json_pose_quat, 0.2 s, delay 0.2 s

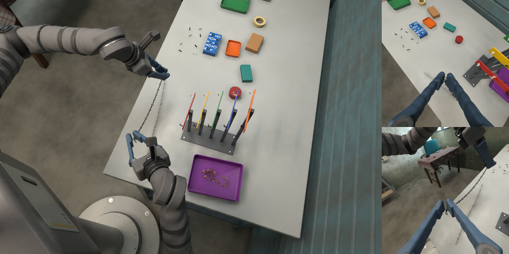R 366 48 1000, 18 87 -45, 97 -24 -7, 6. L 601 159 1001, 52 -22 -83, -39 -92 1, 5. Camera 243 -268 1781, 33 25 -91, 70 -71 6
{"right": {"position": [0.366, 0.048, 1.000], "rotation": [0.346, -0.684, -0.509, -0.392], "gripper": 0.006}, "left": {"position": [0.601, 0.159, 1.001], "rotation": [0.062, 0.937, -0.188, 0.289], "gripper": 0.005}}

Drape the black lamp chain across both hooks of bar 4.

{"right": {"position": [0.413, -0.012, 1.082], "rotation": [0.318, -0.714, -0.513, -0.357], "gripper": 0.000}, "left": {"position": [0.644, 0.097, 1.083], "rotation": [0.091, 0.912, -0.214, 0.337], "gripper": 0.000}}
